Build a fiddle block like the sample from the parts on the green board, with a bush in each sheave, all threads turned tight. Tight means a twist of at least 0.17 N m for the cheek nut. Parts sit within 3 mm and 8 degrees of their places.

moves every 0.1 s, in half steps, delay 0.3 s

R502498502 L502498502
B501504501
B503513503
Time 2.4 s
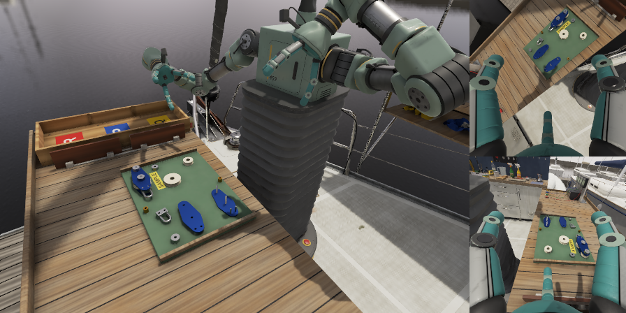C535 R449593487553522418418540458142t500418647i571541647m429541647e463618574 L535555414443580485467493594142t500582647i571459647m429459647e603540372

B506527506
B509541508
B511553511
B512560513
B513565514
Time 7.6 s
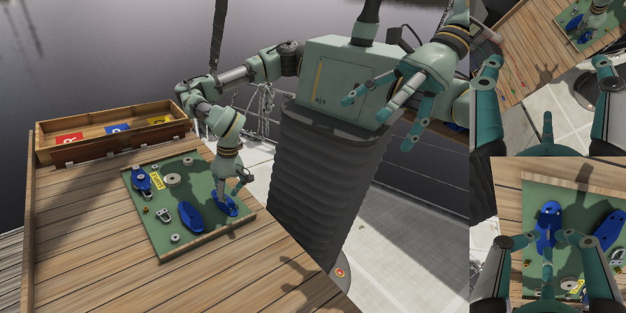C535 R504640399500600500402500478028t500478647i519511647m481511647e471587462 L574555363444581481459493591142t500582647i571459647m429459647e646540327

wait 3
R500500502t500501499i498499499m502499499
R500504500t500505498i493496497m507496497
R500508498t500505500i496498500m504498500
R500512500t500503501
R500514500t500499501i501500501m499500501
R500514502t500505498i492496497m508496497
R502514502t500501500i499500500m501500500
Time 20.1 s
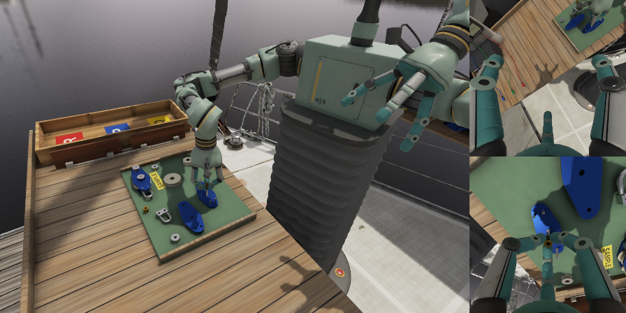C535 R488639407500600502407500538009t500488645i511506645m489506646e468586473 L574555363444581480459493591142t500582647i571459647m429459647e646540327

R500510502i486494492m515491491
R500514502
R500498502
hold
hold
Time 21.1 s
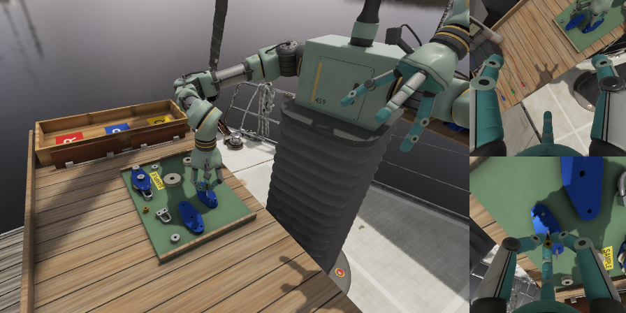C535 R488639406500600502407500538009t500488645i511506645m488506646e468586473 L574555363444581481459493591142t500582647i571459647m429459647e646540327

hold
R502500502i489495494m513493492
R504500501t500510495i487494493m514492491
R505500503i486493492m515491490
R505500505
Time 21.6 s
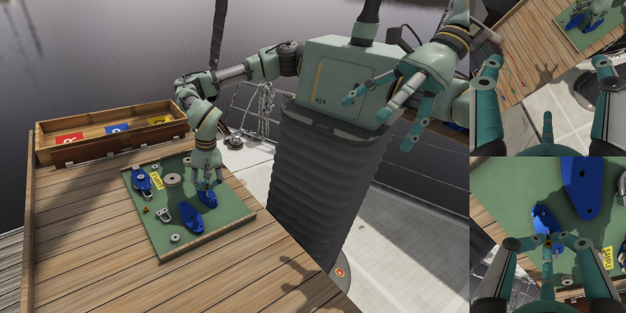C535 R488639407500600502407500538009t500489646i511507646m488506646e468586473 L574555363444581480459493591142t500582647i571459647m429459647e646540327

R503500508m515491491
R499500508
Rt500508496i489496494m512493493
R496498503t500507496i491497495m510494494
R498498498
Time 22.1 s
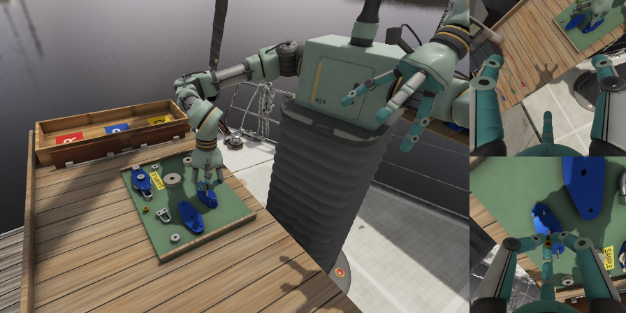C535 R489640407500600502407500538009t500489646i511506646m488506646e468587473 L574555363444581481459493591142t500582647i571459647m429459647e646540327

R497500496
R502500498t499506497i491496496
R502502502
hold
hold
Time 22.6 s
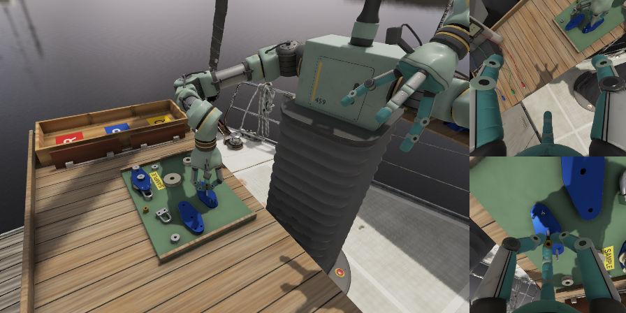C535 R488640407500600502407500538009t500489645i511507645m488506646e468587473 L574555363444581480459493591142t500582647i571459647m429459647e646540327

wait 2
R502498502
R502502502
R502508502
R502512502t499506497i492495495m512494494
R502514502
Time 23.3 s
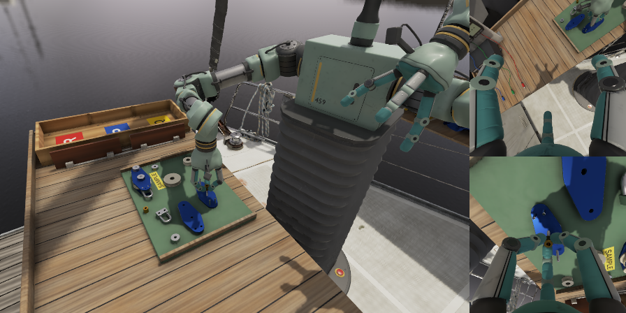C535 R488640407500600502407500538009t500489645i511507646m488506646e468587473 L574555363444581480459493591142t500582647i571459647m429459647e646540327

R500514502
R500514502
R500514502
R502514502
R502514502
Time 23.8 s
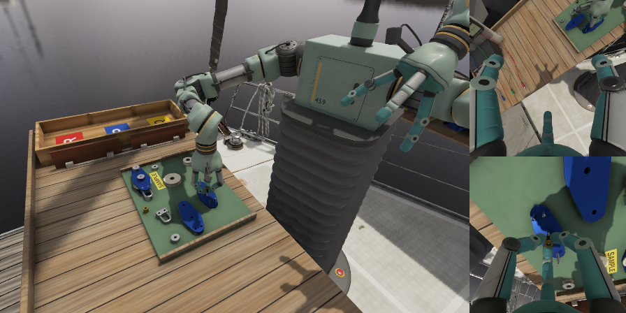C535 R488643407500600502407500538009t500488645i511507645m488507646e468589473 L574555363444581480459493591142t500582647i571459647m429459647e646540327

R502514502
R500512502
hold
hold
hold
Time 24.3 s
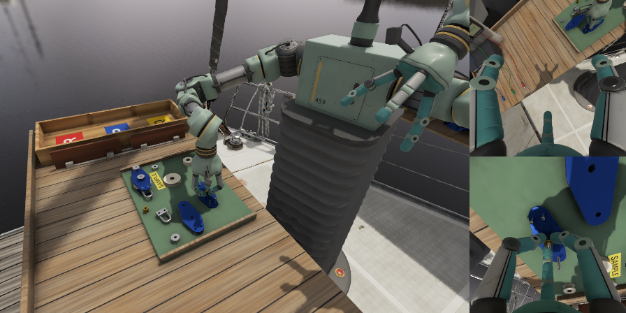C535 R488646407501600502407500538009t500488645i511507645m488507646e469590474 L574555363444581480459493591142t500582647i571459647m429459647e646540327

hold
hold
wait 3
R501498504500502500500t500504499i495498498m507496497
R501496504t500501500i499500500m501500500
Rt500499500i501501500m499501500e497490496
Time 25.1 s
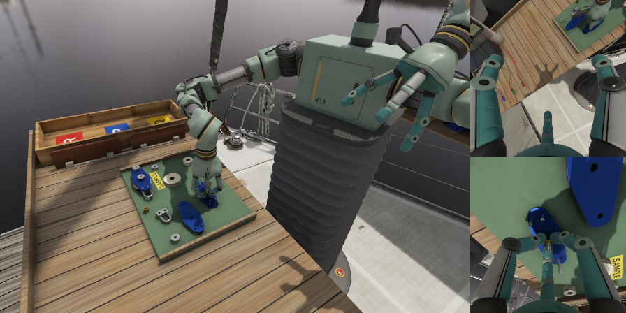C535 R488647407500600502407500538009t500488645i511506645m488507646e469591474 L574555363444581480459493591142t500582647i571459647m429459647e646540327

R500492502500500500500t500497500i502501500m498501500
R500474502t500496499i503502499m497502499
R500450502t500492500i507504500m494503500
R493416507t500484500i514508500m487508500
R480392513t500477501i520511501m481511501
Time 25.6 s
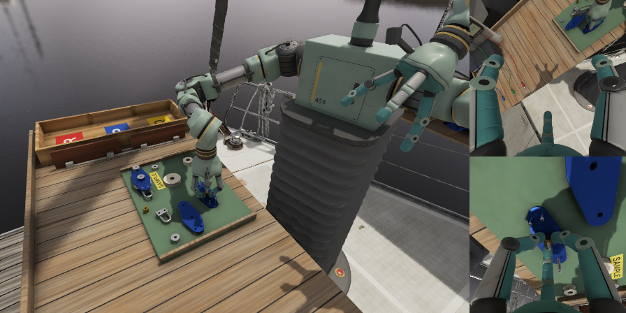C535 R488646407500600502408500538015t500485646i513508646m486508646e468589474 L574555363444581480459493591142t500582647i571459647m429459647e646540327

R440402535498500500500t500473501i524514501m476514500
R403430554t500476500i522513501m478513500
R369468574498500500500t500484500
R358498581
R371536575
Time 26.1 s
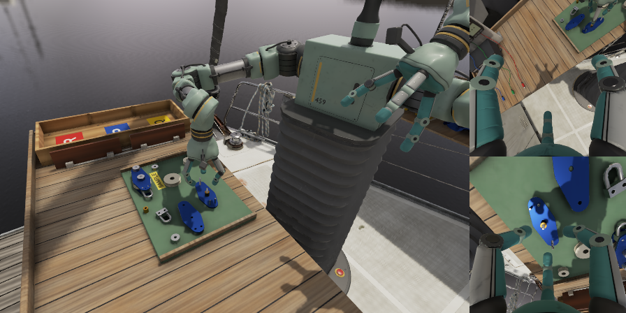C535 R482630411500600501408500538074t500454647i539522647m462522647e465578478 L574555362444581481459493591142t500582647i571459647m429459647e646540327

R394566562
R431580540
R461574524498500502500
R485550510
hold
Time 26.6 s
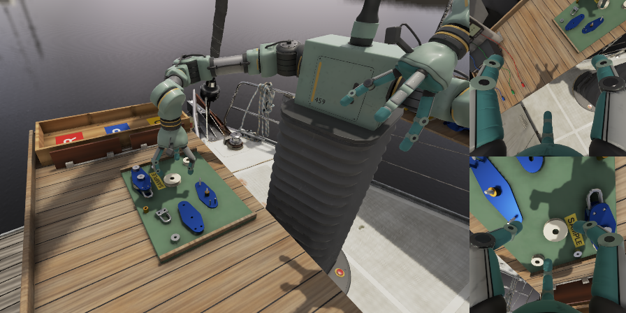C535 R458637423501600501408500538091t500447647i546527647m454527646e464577493 L574555363444581480459493591142t500582647i571459647m429459647e646540327

hold
R502500502
hold
hold
hold
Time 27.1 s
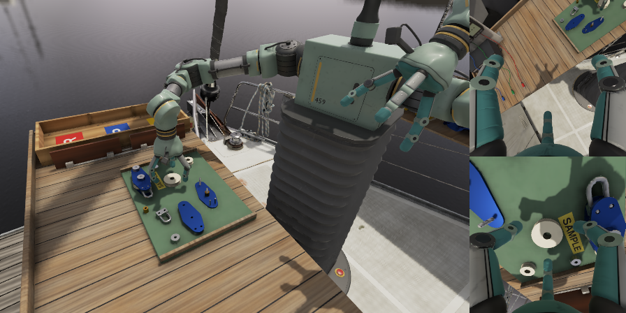C535 R456643424500600500408500538091t500447647i546527647m454527646e465580495 L574555363444581480459493591142t500582647i571459647m429459647e646540327

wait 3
R504498499t500505500i496498500m504497500
R504504499e503514492
R506508497500498500500t500505500i496497500m504497500
R504512499t500505500i496497500m504497500
R502514500t500505500i496497500m504498500
R502514502t500505500i496498500m504498500
R502514502t500505500i496498500m504498500
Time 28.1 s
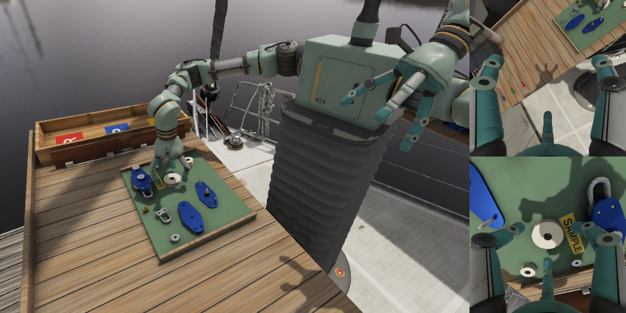C535 R456644424500600500407500538082t500452647i543525647m458524646e465581494 L574555363444581480459493591142t500582647i571459647m429459647e646540327

R502512502t500505500i495498500m504498500
Rt500505500i495497500m504498500
Rt500505500i495497500m504498500
Rt500505500i495497500m504498500
Rt500505500i495497500m504498500
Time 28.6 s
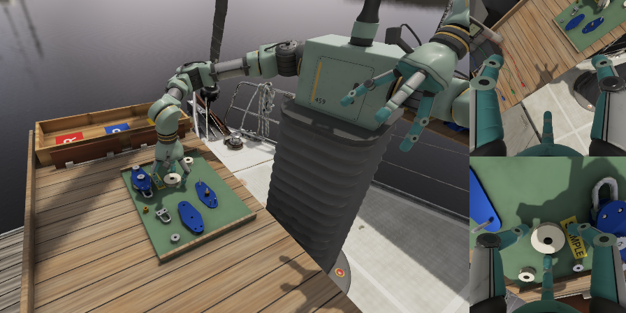C535 R457647424500600500407500537068t500459647i537521647m463521647e466583494 L574555363444581480459493591142t500582647i571459647m429459647e646540327

Rt500505500i495497500m504497500
Rt500505500i495497500m504497500
Rt500500499i499499500m504497500
Rt500502499i498498499m501500500
R502494502t500507498i491495497m507496498
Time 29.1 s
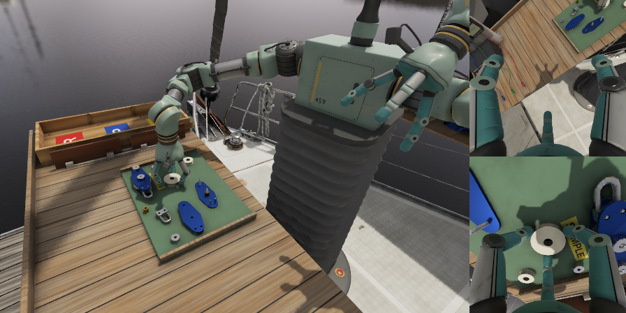C535 R457648424500600500407500537055t500466647i531518647m468518647e466583494 L574555363444581480459493591142t500582647i571459647m429459647e646540327

R504476499t500513497i485491495m513493496
R511454494t500515496i481489493m517490494
R536430483
R566418466
R602430449t500513496i484490494
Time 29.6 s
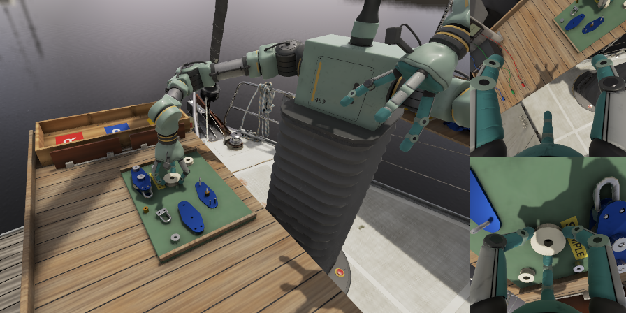C535 R457646424500600500407500537051t500468646i529517647m470517647e465582494 L574555363444581480459493591142t500582647i571459647m429459647e646540327

R624452436t500512496m515491494
R634478432i485490495m514492495
R626496435
R602510449500502498500
R573518463e514532443
